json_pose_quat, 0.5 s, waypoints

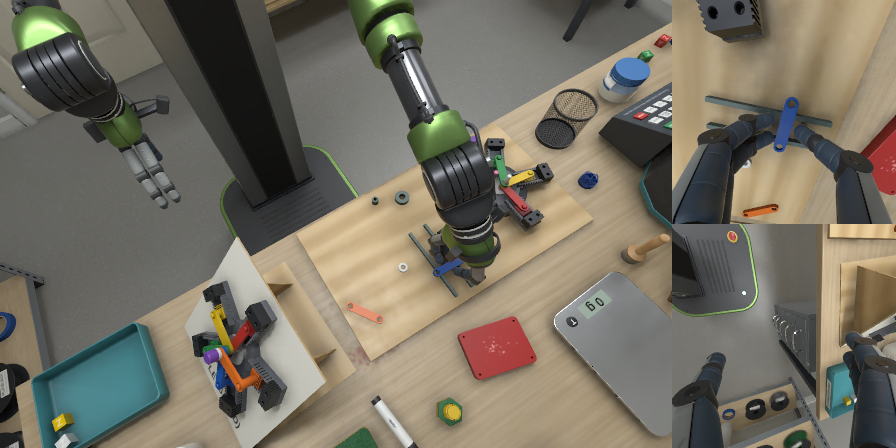R 191 -221 160, 29 0 -96, 96 0 29, 126, tips 0 -75 146, 12 74 147, -12 74 147. L 574 164 36, -5 -1 -100, 99 11 -5, 22, tips 0 20 145, 12 -19 147, -12 -18 147. Base. Camera 685 -86 697, -40 15 -90, 50 86 -8
{"right": {"position": [0.191, -0.221, 0.160], "rotation": [0.105, 0.700, 0.699, 0.105], "gripper": 0.126, "thumb": [0.000, -0.075, 0.146], "index": [0.012, 0.074, 0.147], "middle": [-0.012, 0.074, 0.147]}, "left": {"position": [0.574, 0.164, 0.036], "rotation": [0.018, -0.666, -0.746, 0.021], "gripper": 0.022, "thumb": [0.000, 0.020, 0.145], "index": [0.012, -0.019, 0.147], "middle": [-0.012, -0.018, 0.147]}, "base": [0.000, 0.000, 0.000]}

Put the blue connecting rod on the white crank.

{"right": {"position": [0.192, -0.221, 0.160], "rotation": [0.105, 0.700, 0.699, 0.106]}, "left": {"gripper": 0.003, "thumb": [0.000, 0.011, 0.146], "index": [0.012, -0.008, 0.147], "middle": [-0.012, -0.007, 0.147]}}
